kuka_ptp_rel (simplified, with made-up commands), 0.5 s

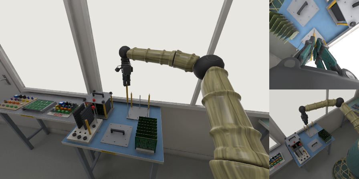R joints 117 32 73 80 113 92 -50, 846 -151 1218, -1 0 -100, 100 9 -1, 7. Torso joints 678. Base. Camera 138 -24 1554, 85 -23 -48, -26 -97 0

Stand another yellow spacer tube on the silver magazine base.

PTP_REL {A1 -0.34, A2 0.18, A3 -0.21, A4 0.52, A5 -0.27, A6 -0.56, A7 0.22}
GRIP(0.3)
